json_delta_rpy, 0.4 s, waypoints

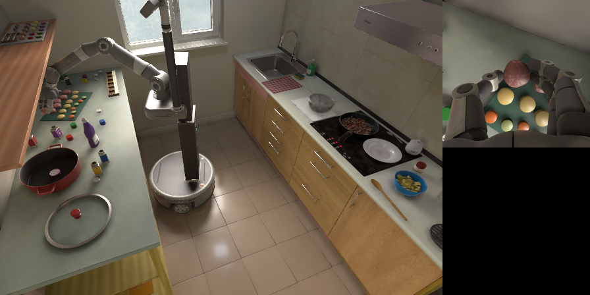R 858 62 94, 44 24 -87, 55 -83 5, 51, tips 0 -38 175, 30 31 177, 0 36 178, -30 101 173. Base. Camera -294 1589 1122, -3 -73 -68, -100 4 0

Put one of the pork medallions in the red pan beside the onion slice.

{"arm": {"position": {"x": -111.4, "y": 95.7, "z": 42.0}, "rotation": {"roll": 0.2, "pitch": -8.3, "yaw": 10.6}, "grip": 0.24, "thumb": {"thumb_x": 0.0, "thumb_y": 3.9, "thumb_z": -0.7}, "index": {"index_x": 0.0, "index_y": -0.1, "index_z": -0.5}, "middle": {"middle_x": 0.0, "middle_y": -5.8, "middle_z": -1.0}, "ring": {"ring_x": 0.0, "ring_y": -0.2, "ring_z": 0.1}}, "base": {"forward": 0.1, "left": 0.0, "turn_left": 0.0}}
